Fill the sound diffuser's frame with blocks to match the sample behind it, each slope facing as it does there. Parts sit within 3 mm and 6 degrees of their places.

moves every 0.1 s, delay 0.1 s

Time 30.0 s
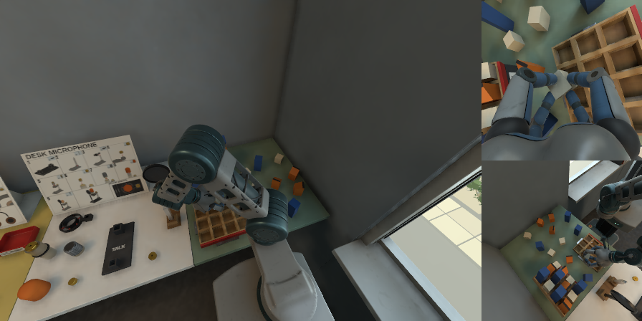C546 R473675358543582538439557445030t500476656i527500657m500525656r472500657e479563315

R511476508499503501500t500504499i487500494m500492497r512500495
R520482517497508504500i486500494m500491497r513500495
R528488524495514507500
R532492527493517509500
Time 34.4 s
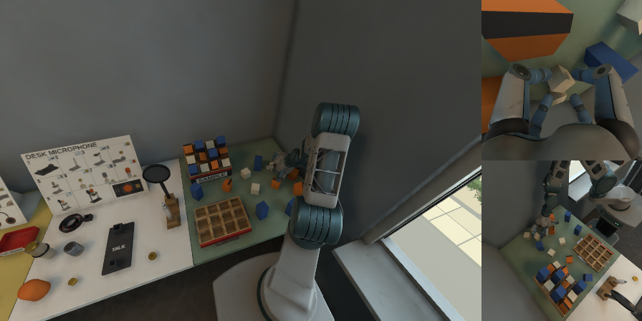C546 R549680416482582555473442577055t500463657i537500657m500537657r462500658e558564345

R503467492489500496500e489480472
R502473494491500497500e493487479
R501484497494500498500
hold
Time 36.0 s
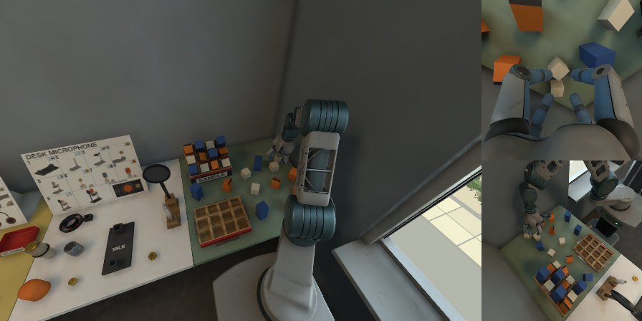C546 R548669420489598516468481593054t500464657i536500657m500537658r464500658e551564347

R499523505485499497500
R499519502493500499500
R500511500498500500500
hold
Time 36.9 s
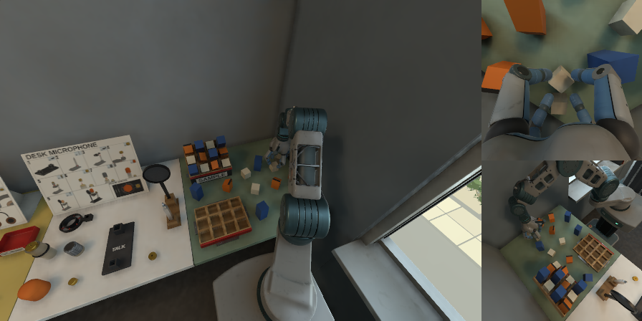C546 R548681422493600497467500594054t500464657i536500657m500536658r464500658e548579362

R500511501t500504499i493500498m500493498r507500498
R500507500t500505500i496500500m500495500r505500500
hold
R500501500i498500501m500497501r503500501
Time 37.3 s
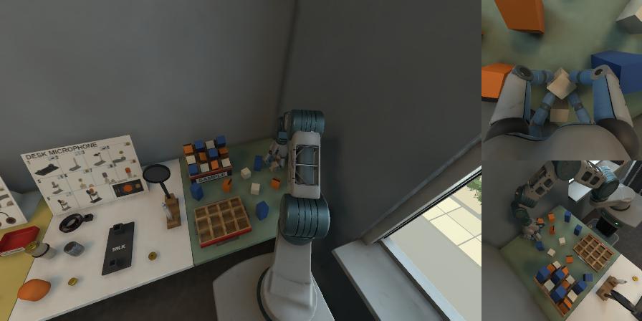C546 R547685422493600497467500594043t500469657i531500656m500531657r469500657e548580363

Rt500505500i497500500m500496500r504500500
Rt500501500i496500500m500495500r504500500
Ri499500500m500498500r501500500
Rt500504498i495500498m500494497r506500497
R500496499t500508497i490500496m500489495r510500495
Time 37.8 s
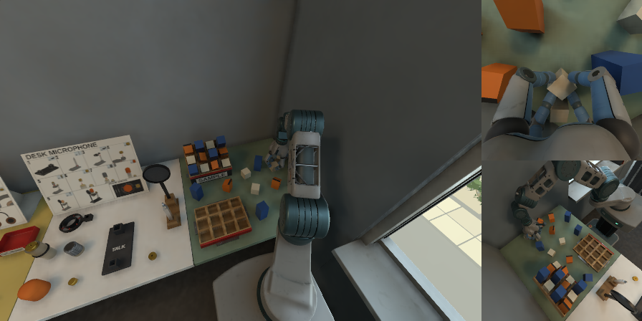C546 R548685422493600497467500594038t500472658i529500658m500528658r472500658e548580364

R500486499t500509496i488500495m500487494r513500494
R498474497
R495465493r511500496
R489465484
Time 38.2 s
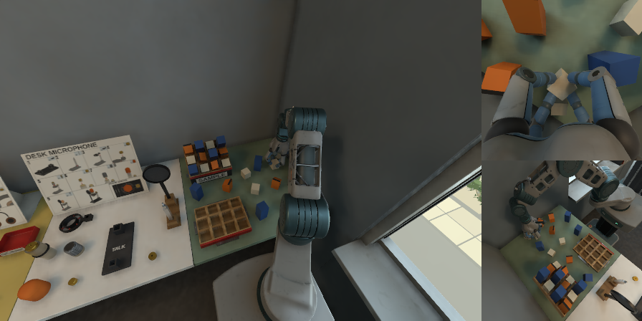C546 R547678421493600498467500594035t500473657i528500657m500527657r474500657e548577361

R483470473500500500500
R477480463
R471490454
R466497450
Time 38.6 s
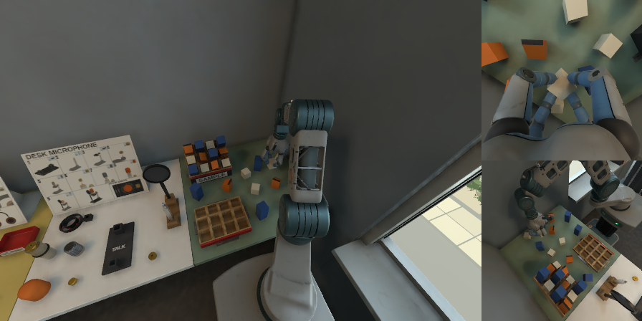C546 R539667409493600498467499594035t500473657i528500657m500527657r473500657e544565350

R463499450
R460500452
R457500454
R454500457
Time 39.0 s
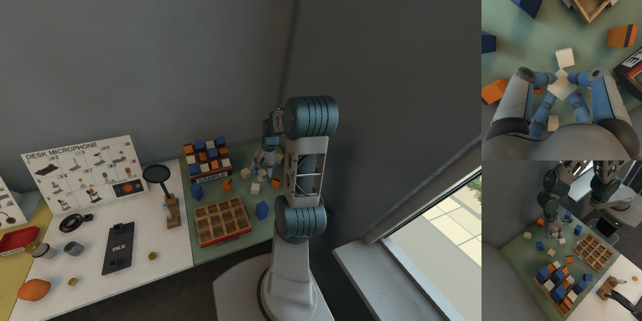C546 R523667388493600498467499594035t500473657i528500657m500527657r473500657e537556336

R452500459e483493476
R450500462e483495480
R449500466
R448501469
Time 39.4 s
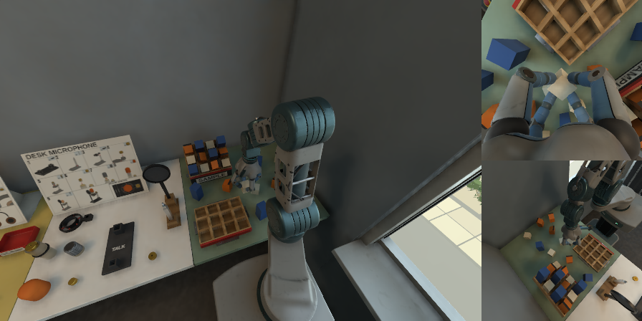C546 R502666371493600498467499595035t500473657i528500657m500527657r473500657e529552325

R450504472499500500500
R458510477
R469518484
R481521490
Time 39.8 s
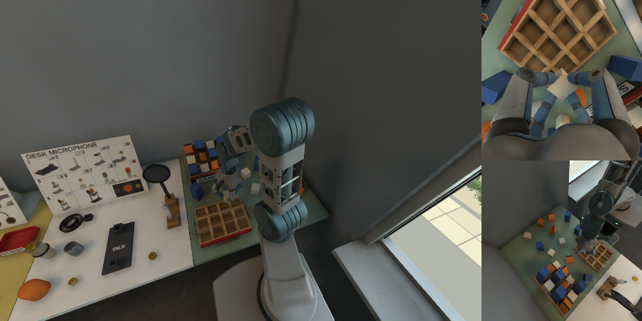C546 R482671360494600498468500595035t500473657i528500657m500527657r473500657e516552323

R492520495
R498514499
R500506500
hold
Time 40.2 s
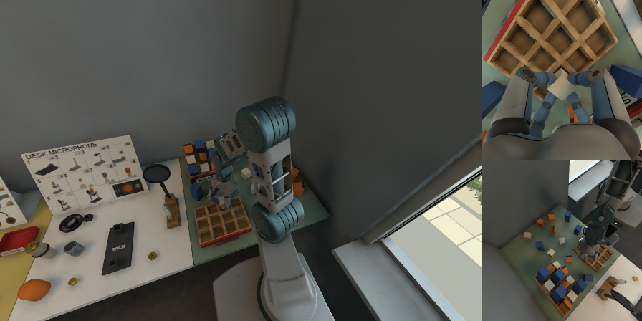C546 R480677358493600497468500595035t500473657i528500657m500527657r473500657e511554327

hold
hold
R500505500
R501510500501500501500
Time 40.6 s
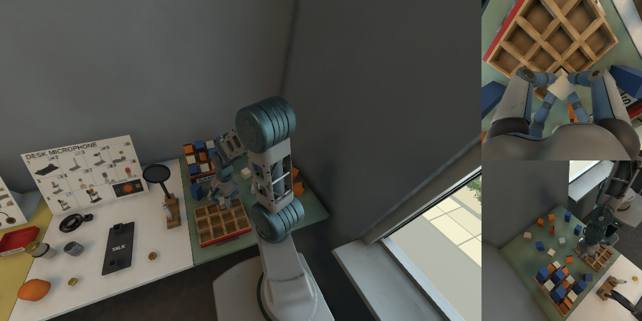C546 R480677358493600497467500595035t500473657i528500657m500527657r473500657e511554327

R501513500
R500512500
R500509500
R500506500t500505498i492500497m500490496r509500497
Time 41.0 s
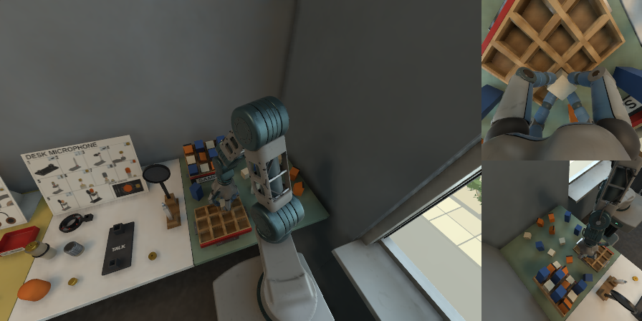C546 R480683358492600498467499595035t500473657i528500657m500527657r473500657e509556331

Rt500502499i497500499m500497499r503500499
R500501500t500499500i501500500m500501500r499500500
Rt500497500i503500500m500503500r497500500
Rt500497500i504500500m500503500r497500500
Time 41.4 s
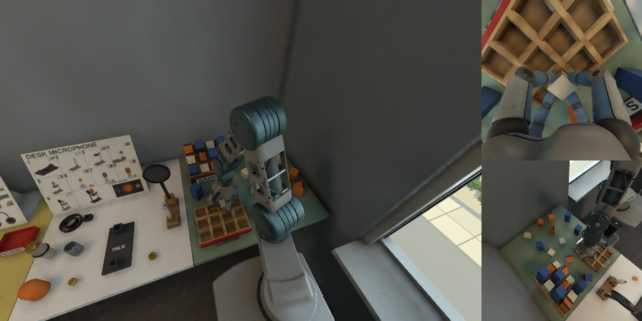C546 R480683358492600498467499595038t500472657i529500657m500529658r472500657e508556331

R500500500
Rt500498500i501500500m500502500r497500500
Rm500502500
R500495500t500495500i504500500m500505500r494500500
R501485500t500495500m500505500
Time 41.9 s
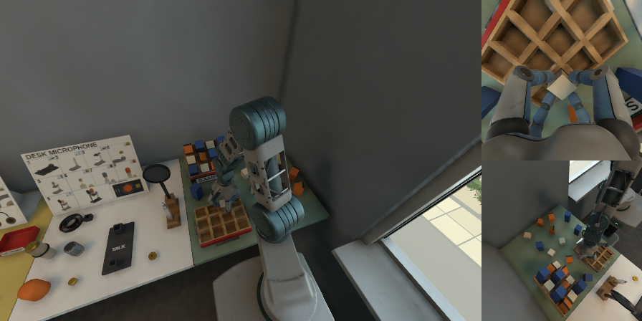C546 R480683358492600498467499595044t500469657i532500657m500532658r469500657e508556331

R503475502
R507468507
R515467516500498499500
R525471526499495499500
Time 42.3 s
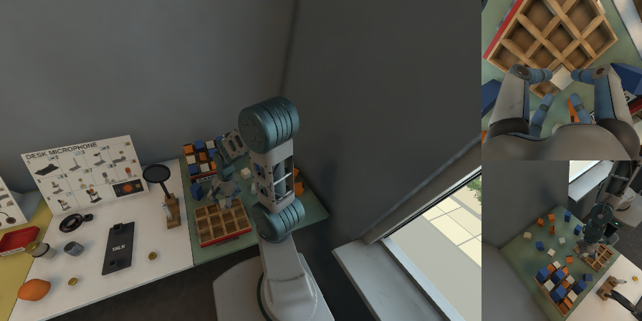C546 R481674360492600499467499595053t500464657i536500657m500536658r464500657e514553325

R534479536498493498500
R540487543498491498500
R543494546498490498500
R545498546499489497500
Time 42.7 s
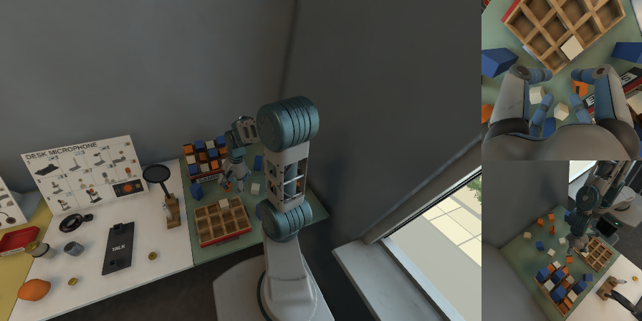C546 R494664373494600496458501591054t500464657i536500657m500536658r464500657e523553327

R544499546499488497500
R543499546499487497500
R544500546499487497500
R544500545499486496500
